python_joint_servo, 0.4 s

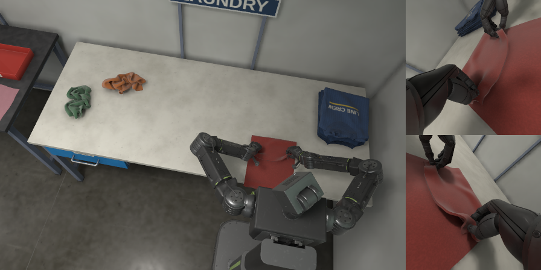R joints 83 37 -125 102 17 -32 85, 510 -94 826, 7 5 -100, 85 53 8, 1, tips 13 38 102, 18 51 106, 4 53 106, -11 44 102, -23 46 92. L joints 82 40 -125 107 14 -34 85, 491 101 825, 7 -5 -100, -84 53 -9, 0, tips 14 -39 102, 13 -52 106, 3 -48 105, -10 -43 103, -23 -45 92. Torso joints 765. Base. Camera -278 305 2467, 45 6 -89, 18 -98 2
right.servo_j([1.446, 0.640, -2.187, 1.787, 0.291, -0.561, 1.484])
right.gripper.move(0.001)
right.move_thumb(0.013, 0.038, 0.102)
right.move_index(0.018, 0.051, 0.106)
right.move_middle(0.004, 0.053, 0.106)
right.move_ring(-0.011, 0.044, 0.102)
right.move_little(-0.023, 0.046, 0.092)
left.servo_j([1.427, 0.691, -2.180, 1.859, 0.244, -0.597, 1.487])
left.gripper.move(0.000)
left.move_thumb(0.014, -0.039, 0.102)
left.move_index(0.013, -0.052, 0.106)
left.move_middle(0.003, -0.048, 0.105)
left.move_ring(-0.010, -0.043, 0.103)
left.move_little(-0.023, -0.045, 0.092)
torso.move(0.765)
base.move(0.000, 0.000, 0.000)

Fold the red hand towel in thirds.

right.servo_j([1.467, 0.655, -2.209, 1.820, 0.273, -0.569, 1.508])
right.gripper.move(0.023)
right.move_thumb(0.013, 0.021, 0.105)
right.move_index(0.017, 0.056, 0.105)
right.move_middle(0.003, 0.056, 0.105)
right.move_ring(-0.011, 0.055, 0.102)
right.move_little(-0.023, 0.057, 0.092)
left.servo_j([1.433, 0.713, -2.183, 1.892, 0.237, -0.610, 1.485])
left.gripper.move(0.021)
left.move_thumb(0.012, -0.022, 0.104)
left.move_index(0.018, -0.055, 0.105)
left.move_middle(0.003, -0.056, 0.105)
left.move_ring(-0.011, -0.054, 0.102)
left.move_little(-0.023, -0.056, 0.092)
torso.move(0.764)
